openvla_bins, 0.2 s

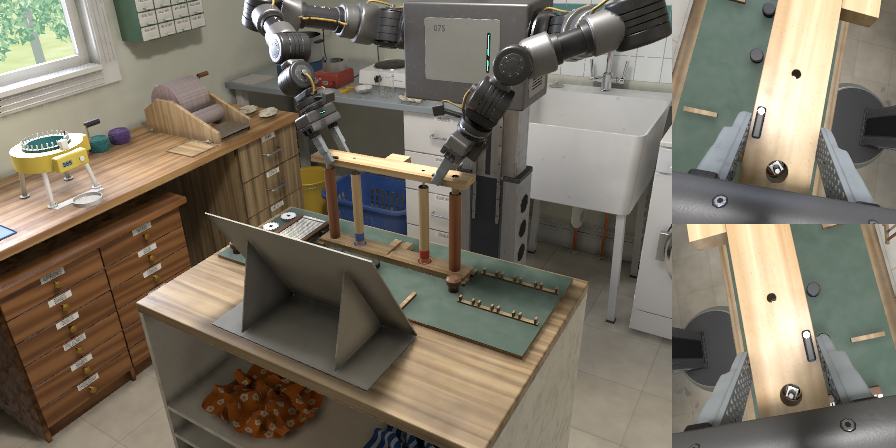R 2 -173 1556, 47 87 12, -58 41 -70, 56. L 242 -111 1394, -34 67 67, 58 -41 70, 56. Base. Camera 826, -8 -89 -46

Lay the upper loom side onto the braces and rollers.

128 128 128 128 128 128 106 128 129 128 128 128 128 106 128 128 128
